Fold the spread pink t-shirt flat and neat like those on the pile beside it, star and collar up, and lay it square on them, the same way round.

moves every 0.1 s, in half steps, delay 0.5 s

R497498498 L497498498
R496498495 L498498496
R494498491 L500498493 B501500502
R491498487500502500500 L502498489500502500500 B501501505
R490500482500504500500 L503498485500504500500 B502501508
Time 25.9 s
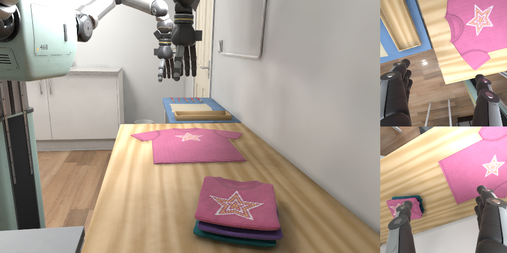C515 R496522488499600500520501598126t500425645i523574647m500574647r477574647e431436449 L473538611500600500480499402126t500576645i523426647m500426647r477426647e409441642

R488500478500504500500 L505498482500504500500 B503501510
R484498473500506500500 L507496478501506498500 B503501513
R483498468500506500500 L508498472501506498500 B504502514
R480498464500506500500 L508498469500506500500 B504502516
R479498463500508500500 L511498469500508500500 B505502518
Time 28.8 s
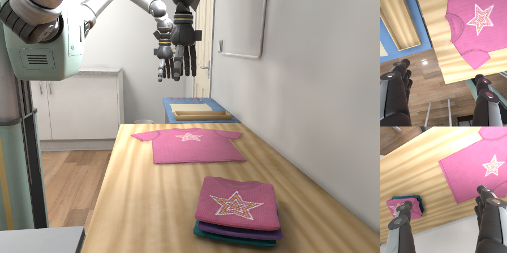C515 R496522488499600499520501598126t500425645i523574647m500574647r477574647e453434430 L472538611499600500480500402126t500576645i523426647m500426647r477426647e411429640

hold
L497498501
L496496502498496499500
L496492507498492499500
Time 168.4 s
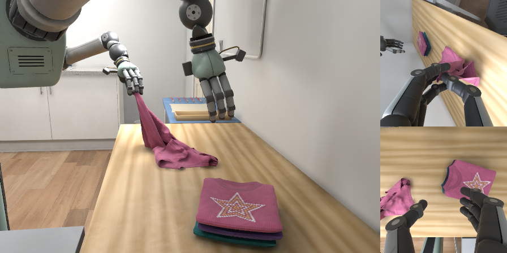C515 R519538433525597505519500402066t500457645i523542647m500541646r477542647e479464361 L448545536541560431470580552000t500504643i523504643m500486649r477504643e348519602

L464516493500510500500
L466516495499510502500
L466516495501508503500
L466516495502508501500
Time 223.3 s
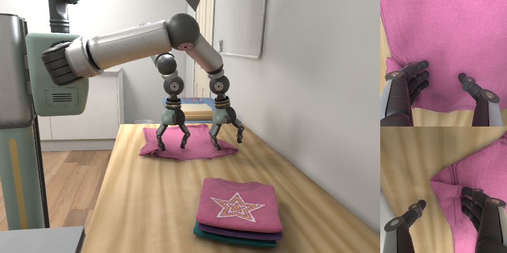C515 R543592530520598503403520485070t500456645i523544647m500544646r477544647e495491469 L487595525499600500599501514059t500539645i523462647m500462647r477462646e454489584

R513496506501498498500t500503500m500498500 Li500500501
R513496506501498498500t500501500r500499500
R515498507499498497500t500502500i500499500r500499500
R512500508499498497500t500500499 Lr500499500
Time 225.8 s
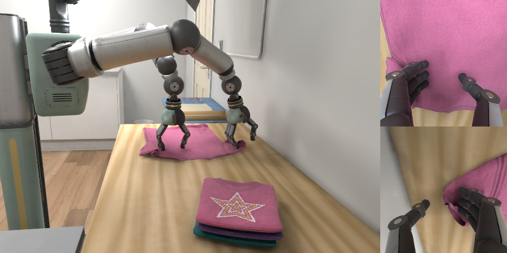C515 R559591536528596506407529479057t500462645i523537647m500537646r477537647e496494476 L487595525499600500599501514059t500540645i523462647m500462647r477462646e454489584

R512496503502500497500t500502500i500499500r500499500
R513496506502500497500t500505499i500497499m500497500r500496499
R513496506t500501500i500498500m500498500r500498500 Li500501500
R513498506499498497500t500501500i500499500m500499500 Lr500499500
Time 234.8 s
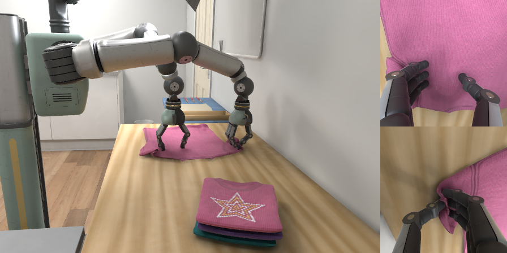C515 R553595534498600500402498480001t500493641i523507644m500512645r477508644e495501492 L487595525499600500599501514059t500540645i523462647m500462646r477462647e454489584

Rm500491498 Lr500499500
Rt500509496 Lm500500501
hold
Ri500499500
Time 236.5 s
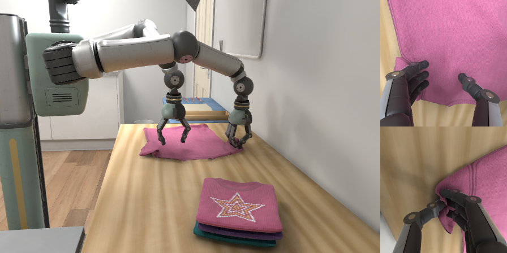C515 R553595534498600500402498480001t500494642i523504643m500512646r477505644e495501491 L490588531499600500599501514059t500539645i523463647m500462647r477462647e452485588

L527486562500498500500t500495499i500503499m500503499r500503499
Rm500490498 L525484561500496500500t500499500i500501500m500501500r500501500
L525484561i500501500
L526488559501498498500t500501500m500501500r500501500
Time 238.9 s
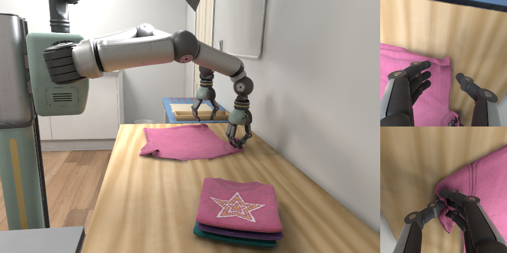C515 R553595534498600500402498480001t500494642i523502643m500512646r477503644e495500491 L522582594499600500598501519050t500534645i523466647m500466647r477466647e450489608

L504522491
L505522489500500500500
L503524488
L503522488
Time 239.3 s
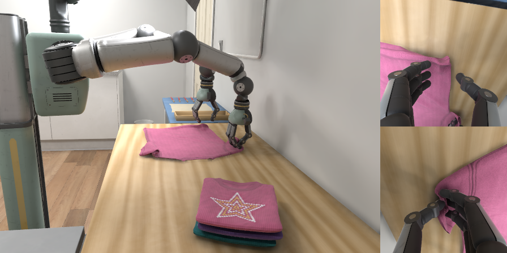C515 R553595534498600500402498480001t500494642i523502643m500512646r477503644e495500491 L523586593499600500598501520050t500534645i523466647m500466647r477466647e451491606

L503516492
L499508497
L497500501500498500500
hold
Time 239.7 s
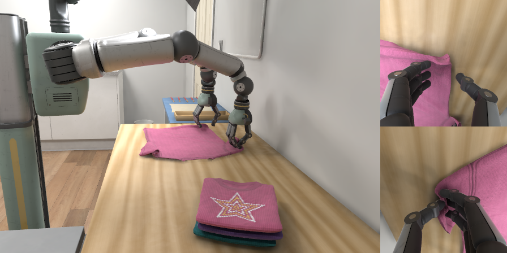C515 R553595534498600500402498480001t500494642i523502643m500512646r477503644e495500491 L524591590499600500598501520050t500534645i523466647m500466647r477466647e452495604

hold
hold
L497502501
L497504501
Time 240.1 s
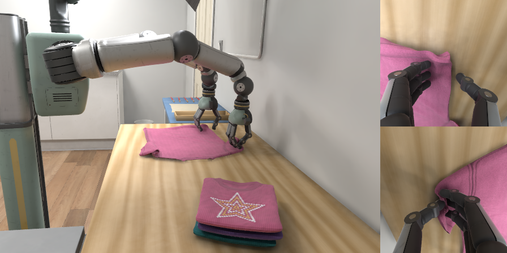C515 R553595534498600500402498480001t500494642i523502643m500512646r477503644e495500491 L525593590499600500598501520050t500534645i523466647m500466647r477466647e453496603

L497506501
L497506501
L497506501
L497506501
L497506501
L497508501
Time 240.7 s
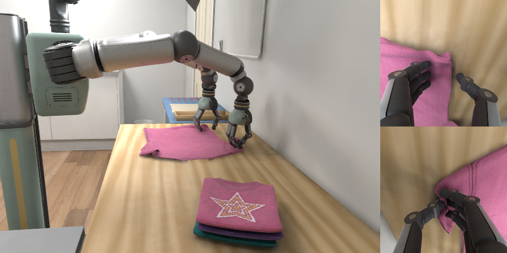C515 R553595534498600500402498480001t500494642i523502643m500512646r477503644e495500491 L525593590499600500598501521050t500534645i523466647m500466647r477466647e453497603

Li500501500
L497506501
hold
hold
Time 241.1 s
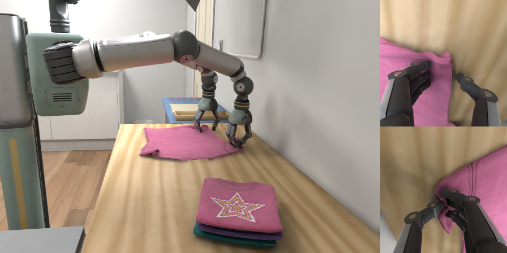C515 R553595534498600500402498480001t500494642i523502643m500512646r477503644e495500491 L525595590499600500598501521050t500534645i523466646m500466647r477466647e453498603

Lr500501500
Li500501501m500501500
hold
hold
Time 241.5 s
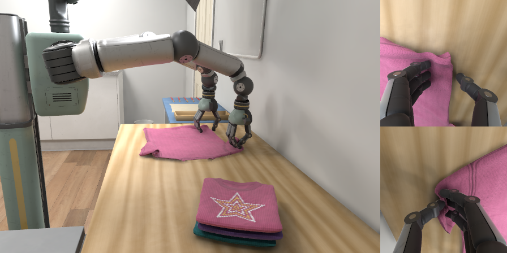C515 R553595534498600500402498480001t500494642i523502643m500512646r477503644e495501491 L524595590499600500598501521049t500534645i523467646m500467647r477467647e454498602

L500506500500502500500
hold
L497504501499500502500t500498500i500502500m500502500r500502500
Lt500497500i500502500m500501500r500501500
Lt500493499i500503500m500503500r500503500
L496504500t500497500i500503500m500503500r500503500
Lt500497500i500502500m500502500r500502500
L496504500t500492498i500505499m500505499r500505499
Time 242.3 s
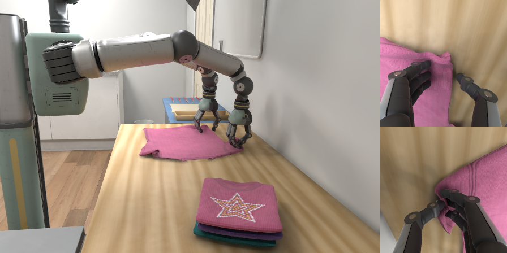C515 R553595534498600500402498480001t500494642i523502643m500512646r477503644e495501491 L525595590497600500598502520049t500534645i523467647m500467647r477467647e454499600

Lt500499500i500501500m500502500r500502500
L496504500t500498500i500504500m500504500r500504500
Lt500498501i500503501m500504500r500504500
L496506500i500503501m500504500r500504500
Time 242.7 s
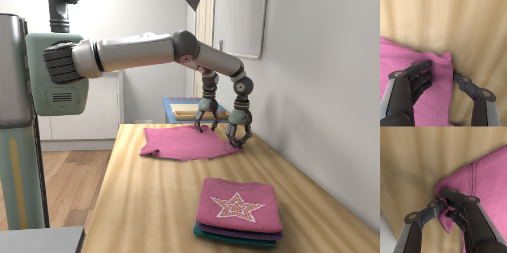C515 R553595534498600500402498480001t500494642i523502643m500512646r477503644e495501491 L524595589497600500598503521043t500530645i523469646m500469647r477469647e454499601

Lt500496501i500503501m500504501r500504501
Li500504500m500504500r500504500
L496506500t500495500m500505500r500505500
L496506500i500504501m500505500r500505500
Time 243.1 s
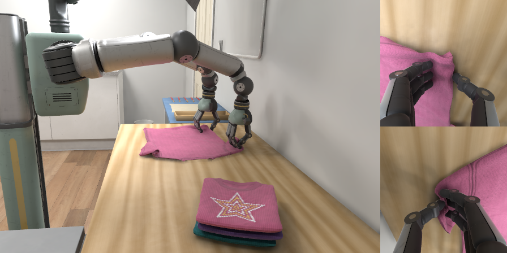C515 R553595534498600500402498480001t500494642i523502643m500512646r477503644e495501491 L523595589497600500598503521037t500527644i523471646m500472646r477472646e454498601

L496504500t500494500i500505501m500505500r500505500
L496504500m500505500r500505500
L496506500t500495500i500505500m500505500r500505500
L496506500i500505500m500505500r500505500
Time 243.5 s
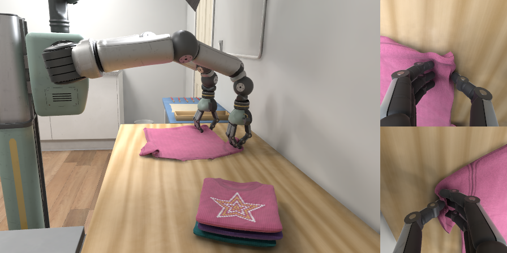C515 R553595534498600500402498480001t500494642i523502643m500512646r477503644e495501491 L523595589497600500598503521030t500524645i523474646m500476647r477476647e454498602

Lt500496500i500505500m500505500r500505500
L497506501i500504500m500505500
L496504500t500496500i500504500m500505500r500505500
Li500504501
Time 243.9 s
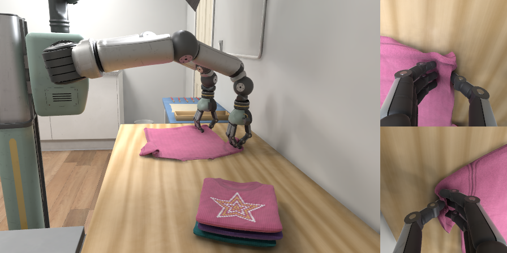C515 R553595534498600500402498480001t500494642i523502643m500512646r477503644e495501491 L523595589497600500598503521019t500519645i523478647m500481647r477482647e453498603

L496506500t500495500i500504501m500505500r500505500
Lt500494500i500504501m500505500r500505500
Lt500494500i500505500m500505500r500505500
L498506499t500494500i500505500m500506500r500506500
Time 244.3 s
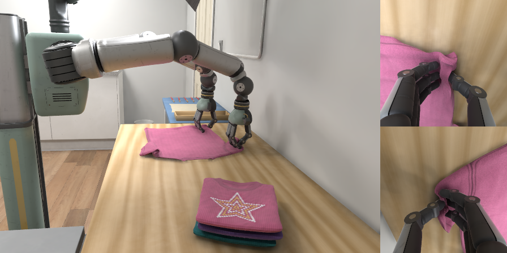C515 R553595534498600500402498480001t500494642i523502643m500512646r477503644e495501491 L522595589497600500598503521010t500515645i523483646m500487647r477487647e453497603

Lt500493499i500505500m500507499r500506499
Lt500497499i500505500m500502499r500506500
L498506499i500505500r500505499
Li500505500
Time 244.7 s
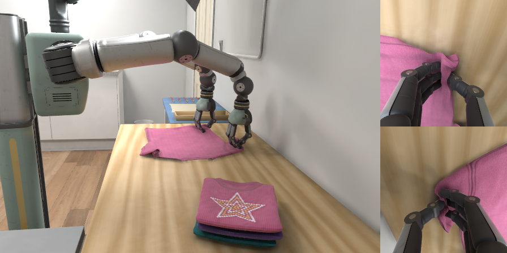C515 R553595534498600500402498480001t500494642i523502643m500512646r477503644e495501491 L522595589497600500598503521002t500511646i523487647m500490647r477491647e453497604

Li500505500
Li500505500r500502500
Lt500494497i500501499m500503498r500501499
Lt500488495i500504498m500507498r500505498
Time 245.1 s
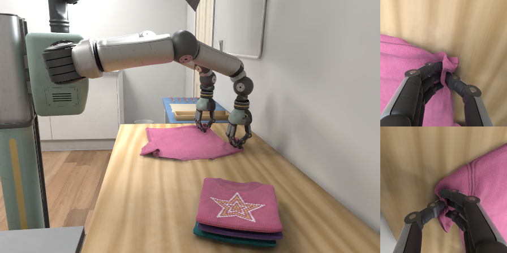C515 R553595534498600500402498480001t500494642i523502643m500512646r477503644e495501491 L522594589497600500598503521001t500510647i523492647m500490648r477497647e453497604

Lt500482491i500507496m500510496r500508496
Lt500480490i500508496m500512495r500508496
Li500507497
hold
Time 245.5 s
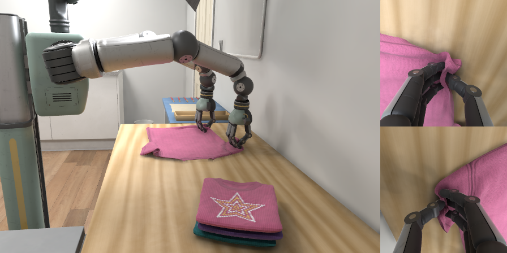C515 R553595534498600500402498480001t500494642i523502643m500512646r477503644e495501491 L522595589497600500598503521001t500509646i523496646m500490647r477499646e453497604

hold
Lm500513496
hold
hold
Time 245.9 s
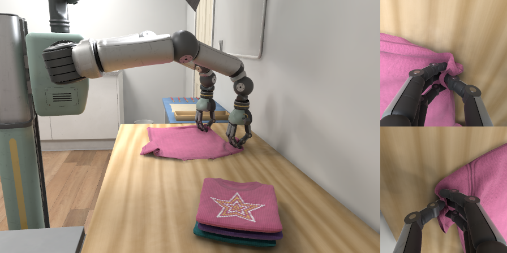C515 R553595534498600500402498480001t500494642i523502643m500512646r477503644e495501491 L522595589497600500598503521001t500507645i523501644m500488647r477505644e453497604

R492498497499500497500 L496498500500502496500
R491488496500502493500 L494494501501504491500
R489478498501502491500i500499500m500488496 L494488501502504489500t500483491
R489472498503502492500 L493484500502502489500
R489472498503502492500t500510495 L494484498500502488500
R489474498503502492500 L496486500499502490500m500515494
R484474499501502491500r500498500 L494488501500502488500
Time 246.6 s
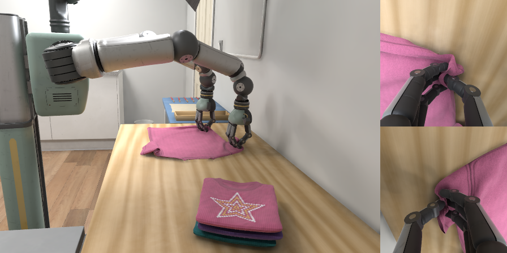C515 R552595533499600499402499481001t500494642i523502643m500513647r477503643e496499488 L522594589499600500598501520001t500506645i523501644m500488648r477505643e452495607

R479474496502500489500 L493490500503502488500
R476472497502500489500i500499500 L491490499503500488500m500516494
R477472495502500489500t500511495 L491490499503500485500
R476472497502500489500 L491490499503500485500
